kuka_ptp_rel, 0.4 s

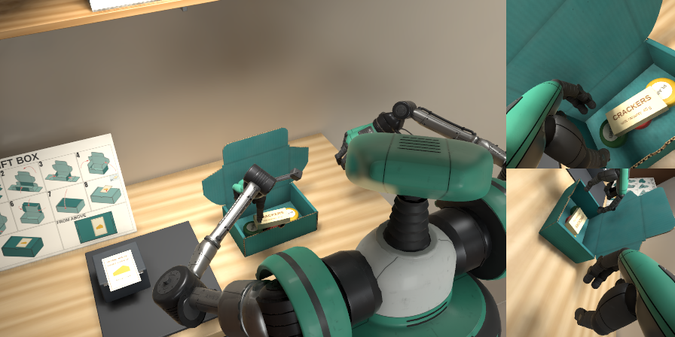R joints 61 66 -51 96 103 -63 -67, 533 -267 1016, 33 -1 -94, 16 99 4, 36, tips 15 21 125, 23 72 125, 6 73 125, -10 40 66, -22 39 60. L joints 59 31 -60 104 33 -82 51, 537 51 966, 2 0 -100, -99 14 -2, 60, tips 15 -9 124, 24 -84 126, 6 -84 126, -10 -41 64, -21 -39 59. Torso joints 297. Base. Camera -410 470 1912, 72 -32 -61, -43 -90 -4

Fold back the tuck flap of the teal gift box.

R: PTP_REL {A1 1.05, A2 1.78, A3 -0.71, A4 6.46, A5 -9.28, A6 6.84, A7 23.53}
R: GRIP(36.7)
L: PTP_REL {A1 -3.31, A2 13.41, A3 4.93, A4 6.57, A5 5.79, A6 4.72, A7 -2.02}
L: GRIP(59.8)
L: SET_ring({ring_x 0.0, ring_y 1.0, ring_z 1.4})
